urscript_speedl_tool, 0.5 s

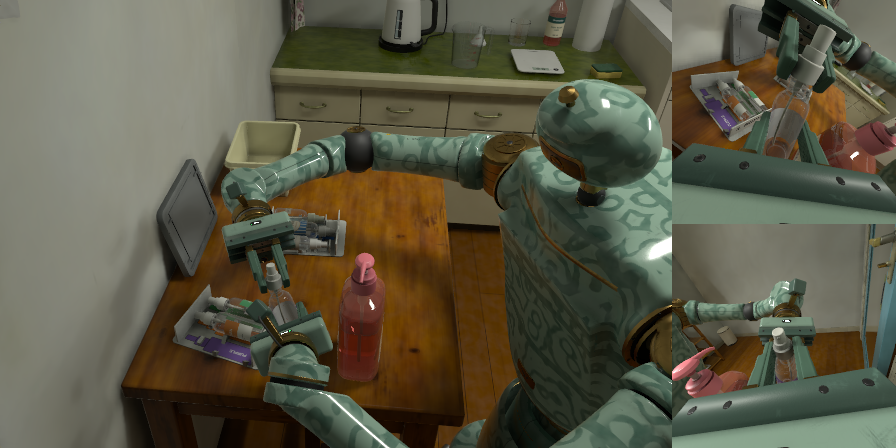R -88 630 682, 32 15 -93, -95 9 -31, 25. L -69 700 676, -13 36 92, 93 -28 24, 37. Base. Camera 1618, 1 60 80, 100 -1 0

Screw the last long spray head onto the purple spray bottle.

speedl(in_tool([-0.007, 0.003, 0.003, -0.29, 0.02, 0.18]), a=5) # right
rq_move(207) # right
speedl(in_tool([0.000, -0.003, 0.000, 0.32, -0.01, -0.08]), a=5) # left
rq_move(181) # left
set_base([0.000, 0.000, 0.000])
